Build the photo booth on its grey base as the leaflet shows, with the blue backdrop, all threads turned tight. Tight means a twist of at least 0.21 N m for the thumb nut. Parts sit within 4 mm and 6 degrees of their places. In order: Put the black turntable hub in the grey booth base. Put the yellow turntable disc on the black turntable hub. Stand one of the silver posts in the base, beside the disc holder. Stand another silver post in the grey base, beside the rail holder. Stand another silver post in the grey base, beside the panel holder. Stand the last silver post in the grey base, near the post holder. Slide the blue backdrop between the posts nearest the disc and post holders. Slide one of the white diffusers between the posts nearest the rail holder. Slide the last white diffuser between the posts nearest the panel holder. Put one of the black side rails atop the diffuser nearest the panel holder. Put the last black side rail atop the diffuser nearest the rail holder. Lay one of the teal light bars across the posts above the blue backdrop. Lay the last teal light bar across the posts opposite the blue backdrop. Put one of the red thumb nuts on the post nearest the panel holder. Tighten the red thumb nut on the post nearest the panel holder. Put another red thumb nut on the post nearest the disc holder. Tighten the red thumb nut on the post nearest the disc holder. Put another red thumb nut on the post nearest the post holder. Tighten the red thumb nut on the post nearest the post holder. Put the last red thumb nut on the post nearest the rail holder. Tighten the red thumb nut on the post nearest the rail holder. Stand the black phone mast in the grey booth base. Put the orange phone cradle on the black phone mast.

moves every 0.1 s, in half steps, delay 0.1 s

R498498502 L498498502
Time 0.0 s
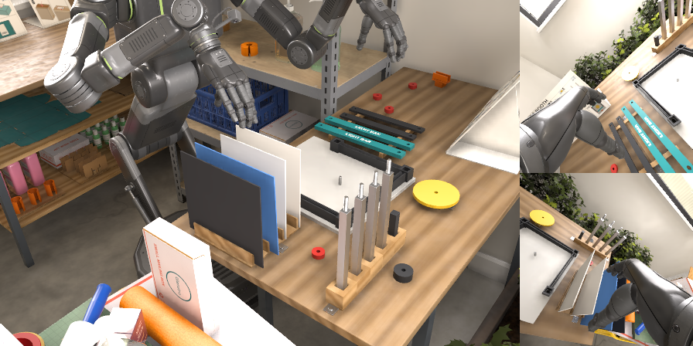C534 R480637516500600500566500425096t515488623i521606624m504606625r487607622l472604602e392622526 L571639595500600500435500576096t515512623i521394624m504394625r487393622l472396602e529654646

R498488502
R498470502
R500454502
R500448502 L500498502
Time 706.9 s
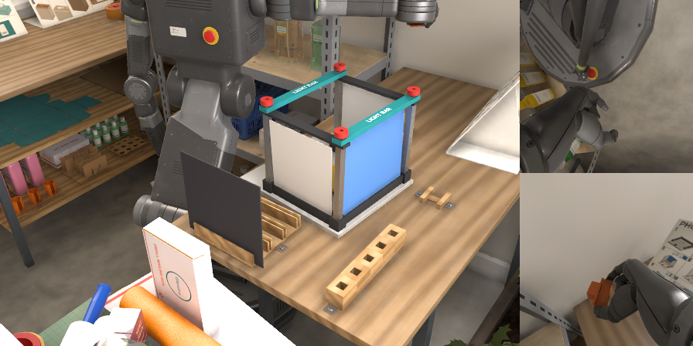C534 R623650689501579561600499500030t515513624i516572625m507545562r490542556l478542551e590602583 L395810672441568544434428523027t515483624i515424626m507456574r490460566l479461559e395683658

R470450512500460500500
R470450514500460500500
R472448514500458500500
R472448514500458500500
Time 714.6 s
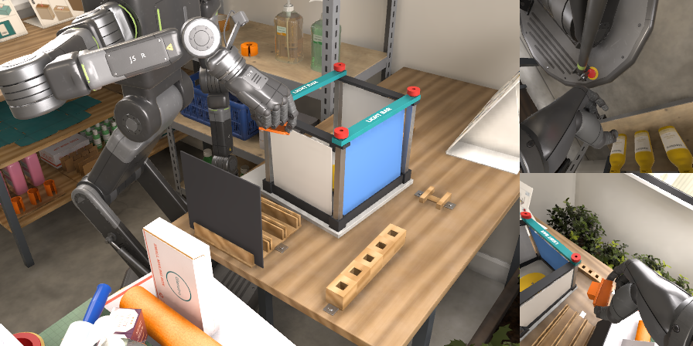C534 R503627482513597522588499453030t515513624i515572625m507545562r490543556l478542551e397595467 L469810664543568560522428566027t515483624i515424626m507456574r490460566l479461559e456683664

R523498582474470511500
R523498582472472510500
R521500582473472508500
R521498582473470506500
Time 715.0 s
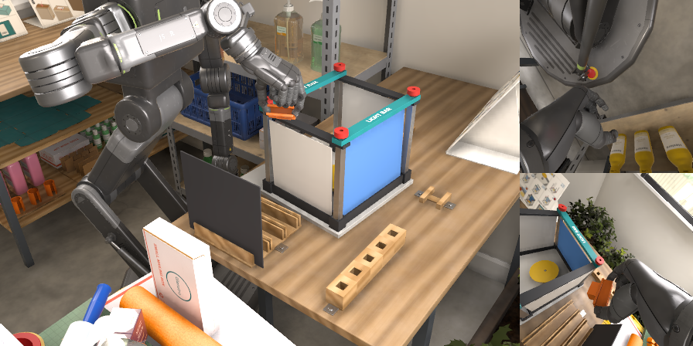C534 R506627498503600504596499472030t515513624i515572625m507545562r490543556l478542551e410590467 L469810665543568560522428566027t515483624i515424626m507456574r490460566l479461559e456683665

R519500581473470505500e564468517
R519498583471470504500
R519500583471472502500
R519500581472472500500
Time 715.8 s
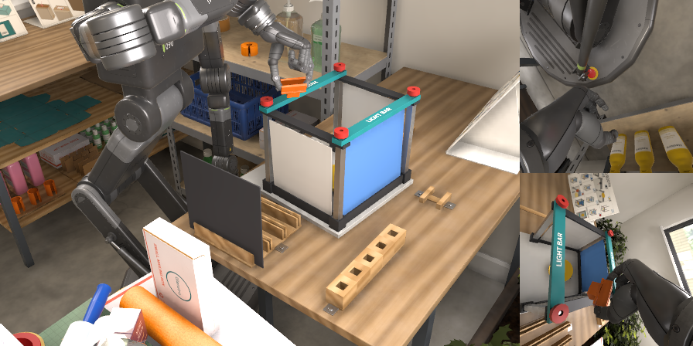C534 R514627528506594467599498513030t515513624i515572625m507545562r490543556l478542551e438579477 L470810665543568560522428566027t515483624i515424626m507456574r490460566l479461559e456683665

R512502576473472494500
R509504572473472492500
R505502569473470490500
R500502573473470488500
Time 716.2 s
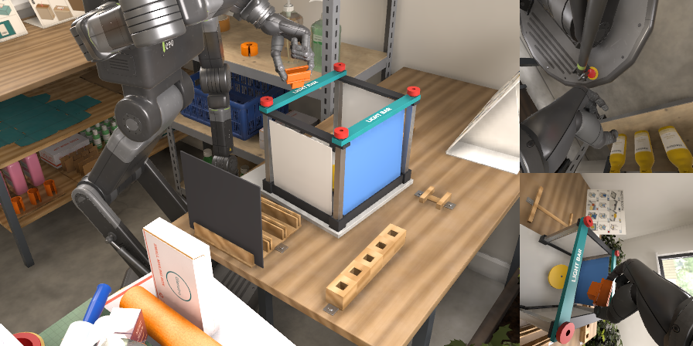C534 R516627543518585451595498532030t515513624i515572625m507545562r490543556l478542551e450574486 L470810665543568560522428566027t515483624i515424626m507456574r490460566l479461559e456683664

R494502574475470489500
R485502579476470487500e546476563
R478504578476472485500
R468510572476472485500
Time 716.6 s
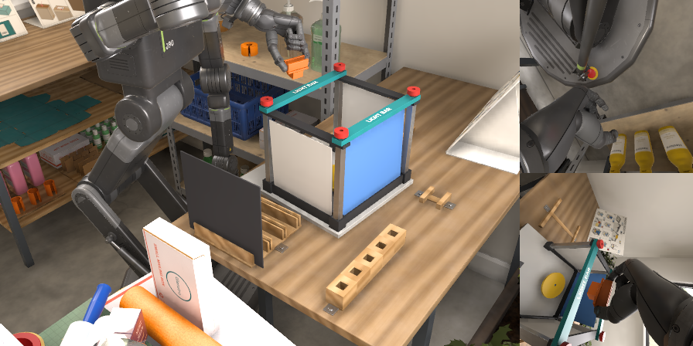C534 R515627557536574443586498551030t515513624i515572625m507545562r490543556l478542551e460570496 L470810665543568560522428566027t515483624i515424626m507456574r490460566l479461559e456683664

R466522562478472485500
R470548546484476486500
R477574535489484490500e551536557
R485598522495492495500e553556554
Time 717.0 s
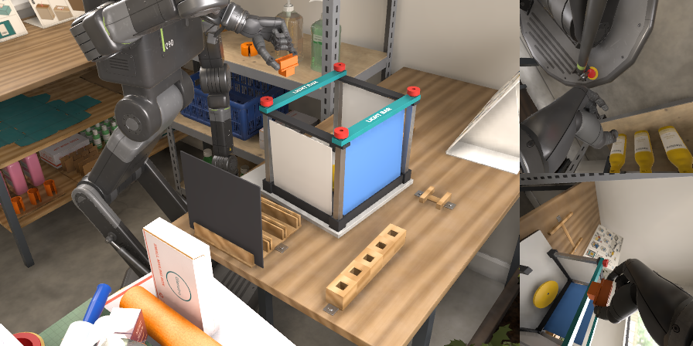C534 R510633569553561441575498566030t515513624i515572625m507545562r490543556l478542551e468569508 L469810665543568560522428566027t515483624i515424626m507456574r490460566l479461559e456683664

R495610509e547570541
R498616502e540588530
R500610498500500500500e533608508
R500588498e517610492
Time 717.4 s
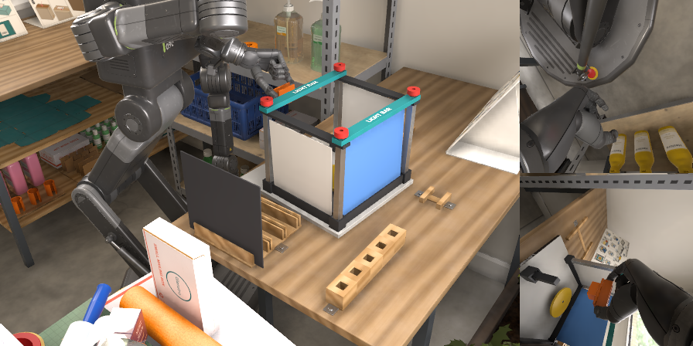C534 R509655572555559441574498567030t515513624i515572625m507545562r490543556l478542551e478582517 L470810665543568560522428566027t515483624i515424626m507456574r490460566l479461559e456683665

R499572496e506598487
R501552496e498578484
R500540498e494566485
R500524498e494544487
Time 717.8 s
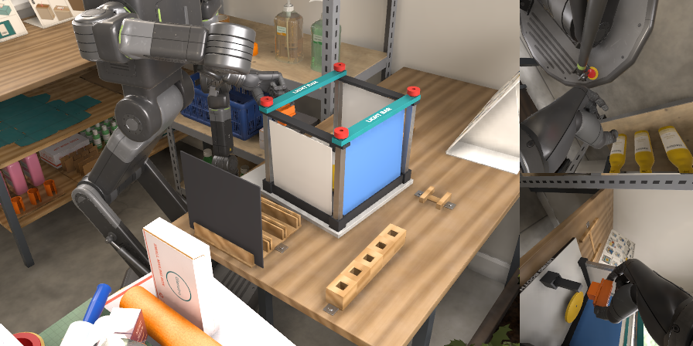C534 R509668572555559441574498567030t515513624i515572625m507545562r490543556l478542551e480602515 L470810665543568560522428566027t515483624i515424626m507456574r490460566l479461559e456683664

hold
hold
hold
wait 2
R497498496
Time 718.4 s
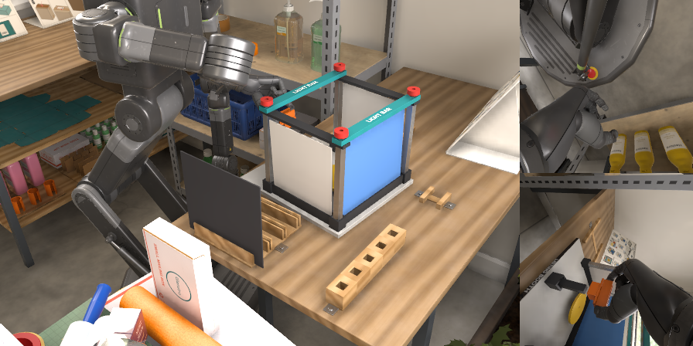C534 R509671572555559441574498567030t515513624i515572625m507545562r490543556l478542551e479607514 L470810665543568560522428566027t515483624i515424626m507456574r490460566l479461559e456683665

hold
R499498496
hold
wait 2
R500500498500496502500
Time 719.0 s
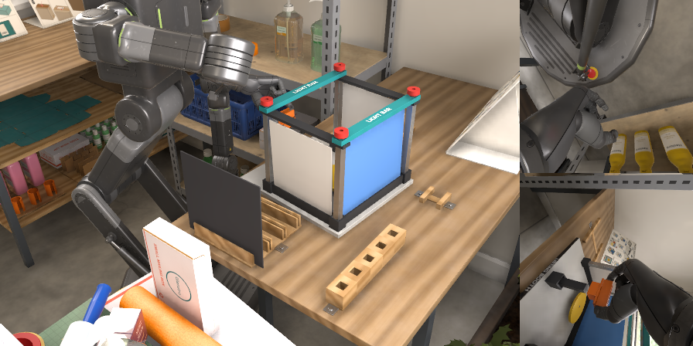C534 R508670571555559441574498567030t515513624i515572625m507545562r490543556l478542551e479607513 L470810665543568560522428566027t515483624i515424626m507456574r490460566l479461559e456683665

R499500496501492504500e489504478
R499500496501488504500e484510470
R501500496502490502500
R503504496502492502500e488510482
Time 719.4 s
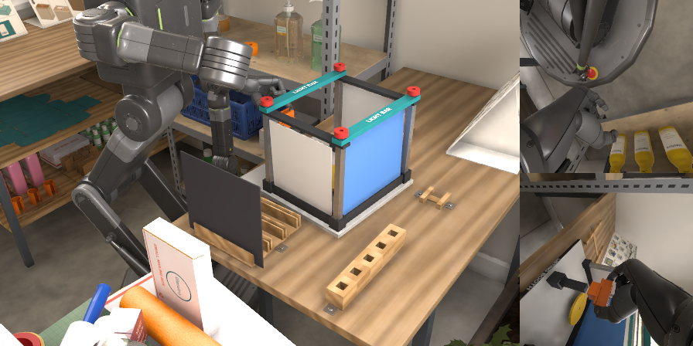C534 R508671571556560444571499570030t515513624i515572625m507545562r490543556l478542551e477608510 L470810665543568560522428566027t515483624i515424626m507456574r490460566l479461559e456683664

R502508498
R500512498e493522493
R500512498e495522495
R500512498e495522495
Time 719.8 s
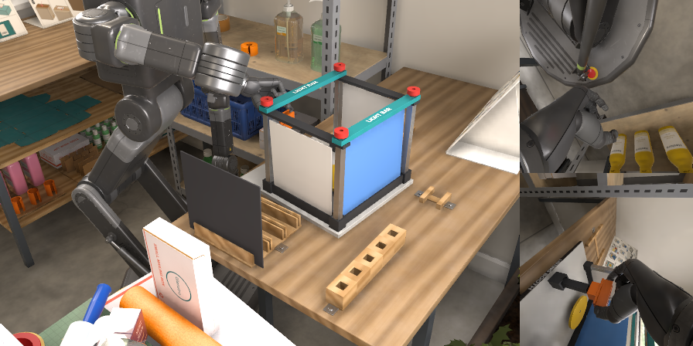C534 R508672571558561446568500573030t515513624i515572625m507545562r490543556l478542551e476610508 L470810665543568560522428566027t515483624i515424626m507456574r490460566l479461559e456683664

R500512498e496518497
R500512498e496518499
R500512498e495518495
R500512498
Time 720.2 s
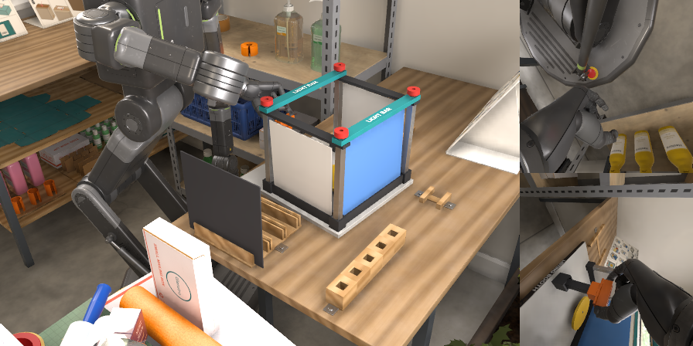C534 R508675571558561446569500573030t515513624i515572625m507545562r490543556l478542551e475614507 L470810665543568560522428566027t515483624i515424626m507456574r490460566l479461559e456683665

R500512498
R500512498e496516499
R500510500e494520497
R500510498e494518499
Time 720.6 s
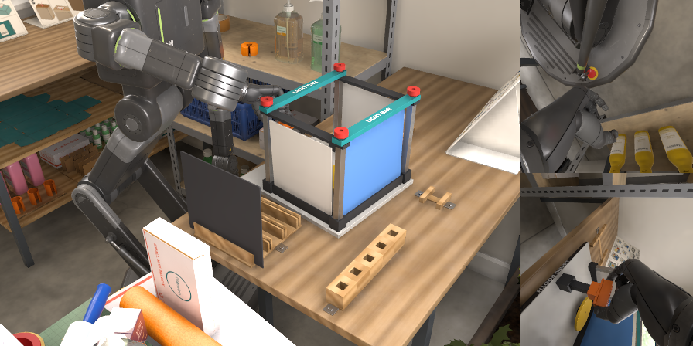C534 R508677571558561446569500573030t515513624i515572625m507545562r490543556l478542551e474617507 L470810665543568560522428566027t515483624i515424626m507456574r490460566l479461559e456683664

Re496510499
hold
Rt504521497
hold
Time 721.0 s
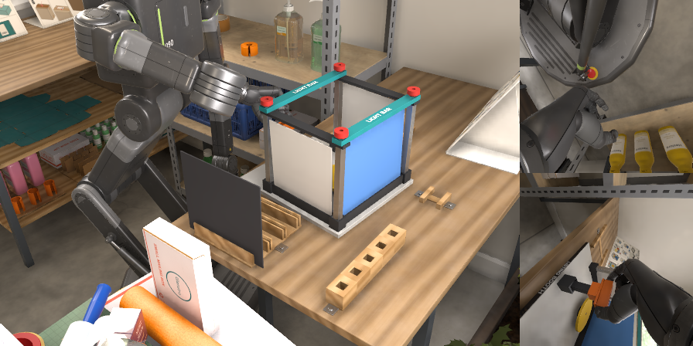C534 R508678571558561446569499573030t513513624i514572625m507545562r490543556l478542551e473619506 L469810665543568560522428566027t515483624i515424626m507456574r490460566l479461559e456683664

R502500498500500500500
hold
hold
hold
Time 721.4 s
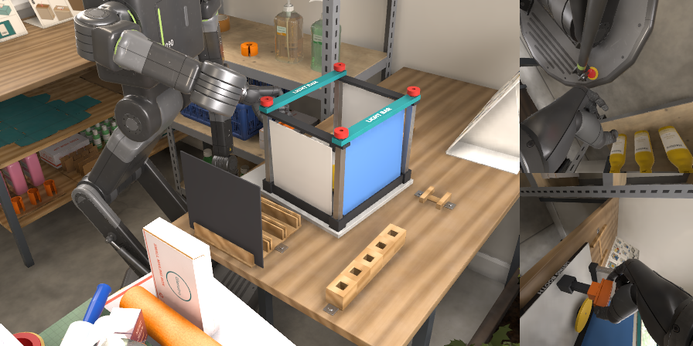C534 R508678571558561446569499573030t514513624i515572625m507545562r490543556l478542551e473619506 L470810665543568560522428566027t515483624i515424626m507456574r490460566l479461559e456683664

hold
R500500498
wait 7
Rt502516498i502486498
Rt501505500i501495500
Rt500499500i500501500
Rt500499500i500501500
Rt500499500i500502500
Rt500498500i500502500
Rt501495500i500507500m500499502r500499501l500499501
Rt501491500i500515500m500499506r500499502l500500503
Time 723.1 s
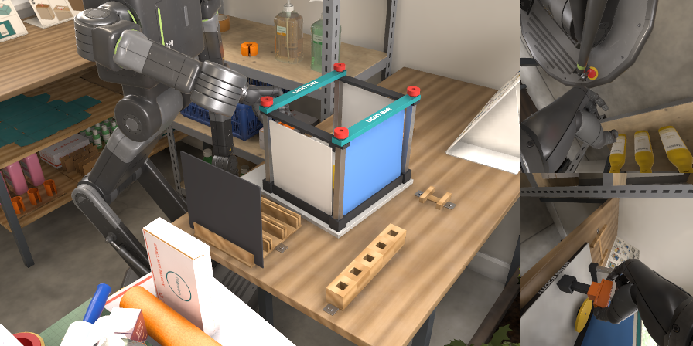C534 R508678571558561446569499573035t514510624i515575625m507545562r490543556l478542551e474619506 L470810665543568560522428566027t515483624i515424626m507456574r490460566l479461559e456683664

Rt501494500m500500507r500498506l501498505
Rt500499500i500506500m500500506r500499504l500499503
Rt500503500m500500506r500499507l501498504
Rr500499505l501499504
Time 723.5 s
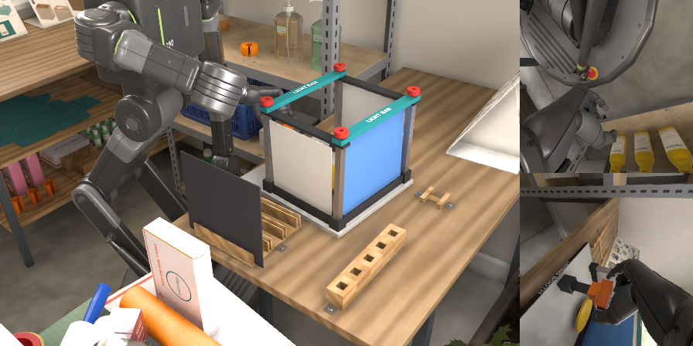C534 R508678571558561446569499573048t515503624i515589625m507544569r490541561l478540555e474619506 L470810665543568560522428566027t515483624i515424626m507456574r490460566l479461559e456683664

R500498498r500499503l501499503
Rr500500501l500500502
Rl500500501
Rr500500501
R500486498t500498500i500501500e495504493
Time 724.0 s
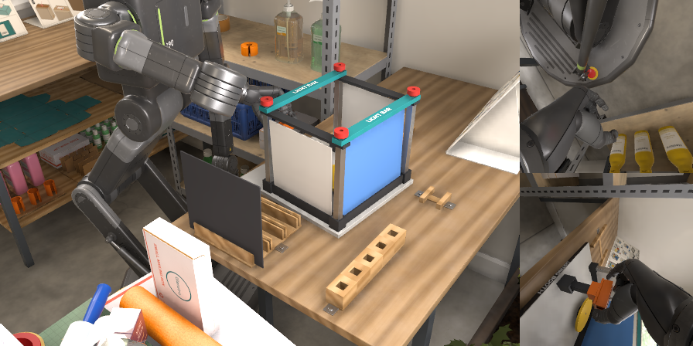C534 R508678571558561446569499573045t515506624i515588625m507544574r490540566l478539560e473619506 L470810665543568560522428566027t515483624i515424626m507456574r490460566l479461559e456683664

R500460498e490502485
R499428496t500499500e491484479
R501402496e500454486
R500384498e505434491
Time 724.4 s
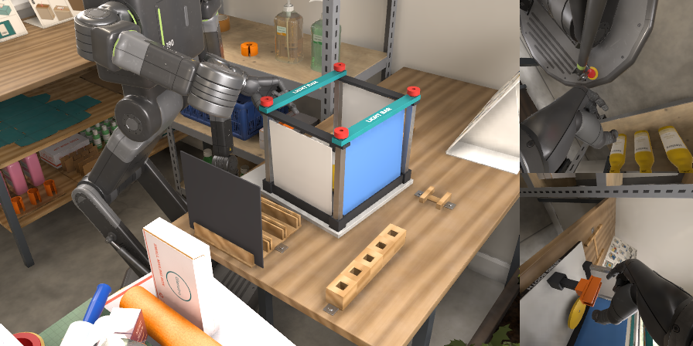C534 R508668571558561446568499573047t515504624i515589625m507544574r490540566l478539560e472619504 L470810665543568560522428566027t515483624i515424626m507456574r490460566l479461559e456683664

R502378500e505426493
R505378495e498424488
R510380485502502502500e487424478
R525398463509500505500e458440448
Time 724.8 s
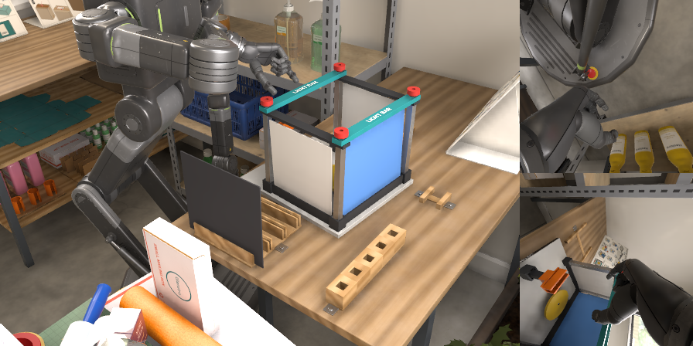C534 R509645571558561446568499573047t515504624i515589625m507544574r490540566l478539560e473605502 L470810665543568560522428566027t515483624i515424626m507456574r490460566l479461559e456683664

R543430435520498513500
R545462407530496516500m499500501
R527480391534496517500
R505492386534496517500
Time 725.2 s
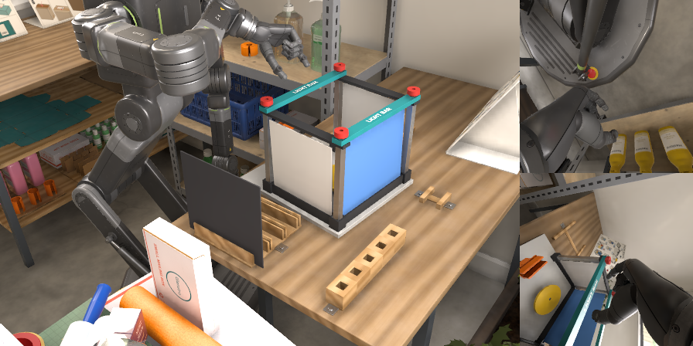C534 R515633558553573457568494573047t515504624i515589625m506544574r490540566l478539560e459597487 L470810665543568560522428566027t515483624i515424626m507456574r490460566l479461559e455683663

R487498385534496517500
R477498384536496517500
R469496381536496517500
R467496381536496517500
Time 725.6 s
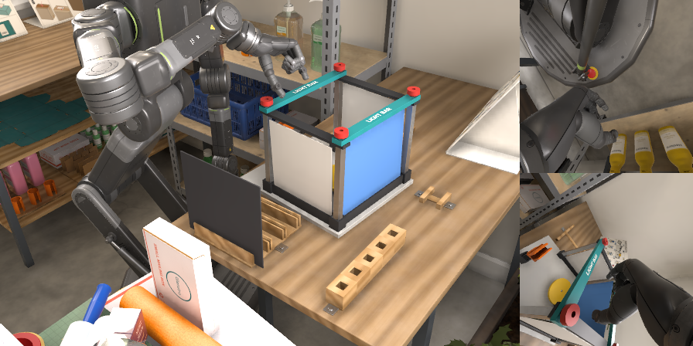C534 R512633536545587477567485573047t515504624i515589625m506544574r490540566l478539560e430601470 L470810665543568560522428566027t515483624i515424626m507456574r490460566l479461559e455683664

R467496381536496517500
R469498381534496517500
R469500381534496517500
R469502383536494517500
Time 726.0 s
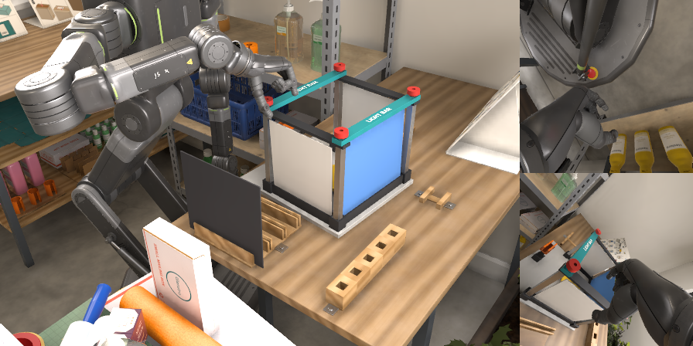C534 R505632513535594500567475570047t515504624i515589625m506544574r490540566l478539560e404603466 L469810665543568560522428566027t515483624i515424626m507456574r490460566l479461559e455683664

R469504385536494517500
R476524406530496514500e480506501
R486556442517498508500
R495574475
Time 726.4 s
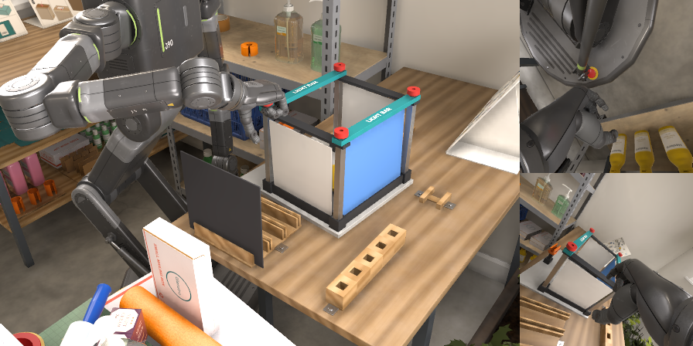C534 R498636493526594522568466565047t515504624i515589625m506544574r490540566l478539560e396605466 L469810665543568560522428566027t515483624i515424626m507456574r490460566l479461559e455683664

R499568494502498502500
R502542500
R504520503
hold
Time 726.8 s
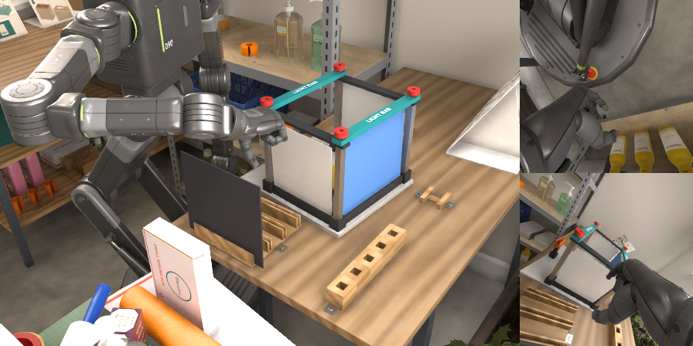C534 R497647491525594524568466565047t515504624i515589625m506544574r490540566l478539560e395608467 L469810665543568560522428566027t515483624i515424626m507456574r490460566l479461559e456683664

R502500502
hold
hold
hold
hold
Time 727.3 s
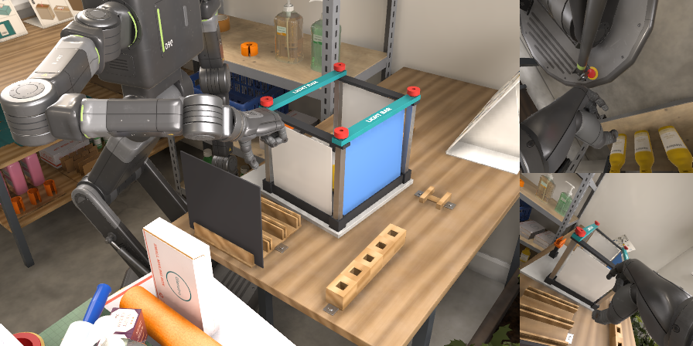C534 R497648491525594524568466565047t515504624i515589625m506544574r490540566l478539560e395608467 L469810665543568560522428566027t515483624i515424626m507456574r490460566l479461559e456683664

hold
R504498503
R505498505
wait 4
Rt508507502i501508499m500499504
Rt539526497i504523495m499505526r500500515l500500502
